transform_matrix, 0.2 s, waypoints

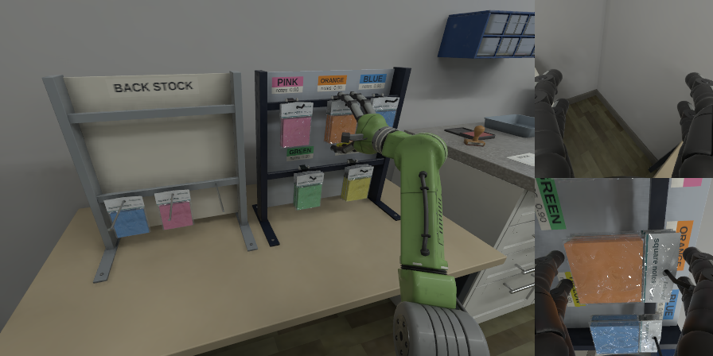R 793 -273 325, 97 24 -1, 1 -2 100, 126, tips 18 -72 146, 18 71 147, -18 71 146, -18 -71 146. L 325 587 371, 52 83 -20, 85 -48 21, 126, tips 18 74 147, 18 -74 147, -18 -74 147, -18 74 147. Base. Head -5 27. Camera 124 -7 510, 89 -8 -46, -9 -100 0
right matrix: -0.243 0.010 0.970 0.793 0.970 -0.015 0.244 -0.273 0.017 1.000 -0.006 0.325; gripper: 0.126; thumb: 0.018 -0.072 0.146; index: 0.018 0.071 0.147; middle: -0.018 0.071 0.146; ring: -0.018 -0.071 0.146
left matrix: -0.075 0.852 0.518 0.325 0.280 -0.480 0.831 0.587 0.957 0.207 -0.203 0.371; gripper: 0.126; thumb: 0.018 0.074 0.147; index: 0.018 -0.074 0.147; middle: -0.018 -0.074 0.147; ring: -0.018 0.074 0.147
base: 0.000 0.000 0.000
head: -0.087 0.472

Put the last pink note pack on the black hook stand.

right matrix: -0.243 0.010 0.970 0.789 0.970 -0.015 0.244 -0.274 0.017 1.000 -0.006 0.325; middle: -0.018 0.071 0.147; ring: -0.018 -0.071 0.147
head: -0.088 0.474
